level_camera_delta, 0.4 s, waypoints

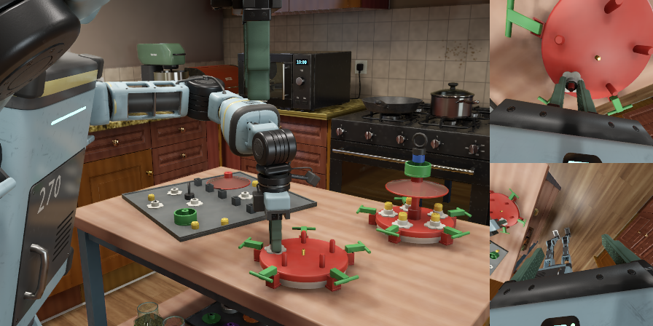R 11 47 530, 0 100 0, 2 0 -100, 110. L 56 423 948, 1 100 0, 7 0 -100, 22. Base. Camera 473, 0 25 97, 100 2 0

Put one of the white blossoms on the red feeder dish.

R500499500500500500500 L500501500499500501512 B500500500
